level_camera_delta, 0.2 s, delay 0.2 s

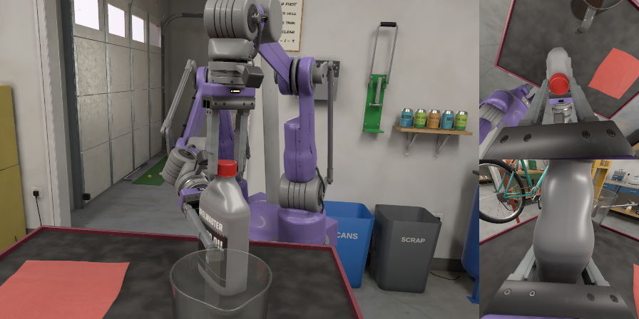R -10 285 582, 47 34 -81, -86 0 -50, 57. L -17 152 595, -1 100 0, -86 -1 -52, 39. Camera 371, 1 23 97, 100 -4 0

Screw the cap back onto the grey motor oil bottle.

R501503500500497500523 L500500500500504500525
